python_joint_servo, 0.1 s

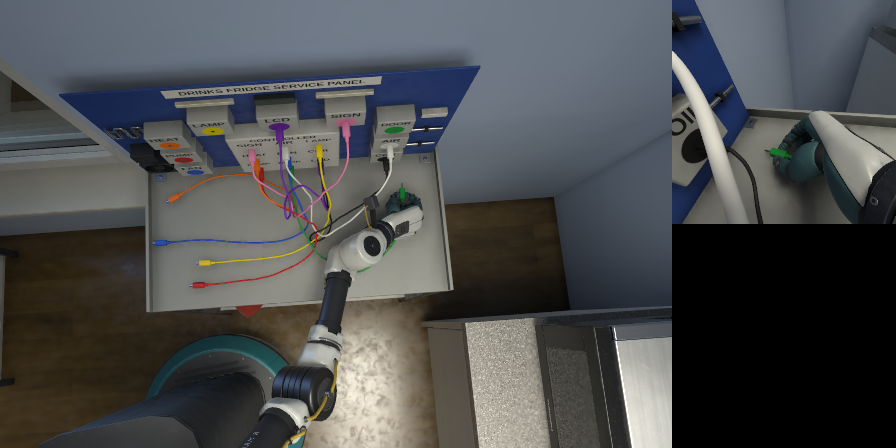R joints 19 31 44 -25 -34 131, 504 -649 12, 68 -13 -72, -18 -98 0, 0, tips 17 36 123, 16 59 124, 7 44 66, -10 41 59, -21 41 54. Torso joints 440. Base. Camera 248 -440 1270, 17 -3 -98, -19 -98 0
arm.servo_j([0.339, 0.548, 0.766, -0.440, -0.588, 2.290])
arm.gripper.move(0.000)
arm.move_thumb(0.017, 0.036, 0.123)
arm.move_index(0.016, 0.059, 0.124)
arm.move_middle(0.007, 0.044, 0.066)
arm.move_ring(-0.010, 0.041, 0.059)
arm.move_little(-0.021, 0.041, 0.054)
torso.move(0.440)
base.move(0.000, 0.000, 0.000)

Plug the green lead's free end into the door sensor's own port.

arm.servo_j([0.321, 0.556, 0.815, -0.404, -0.624, 2.262])
arm.move_thumb(0.016, 0.046, 0.120)
arm.move_index(0.017, 0.048, 0.120)
arm.move_middle(0.007, 0.044, 0.064)
arm.move_ring(-0.010, 0.042, 0.057)
arm.move_little(-0.021, 0.041, 0.052)
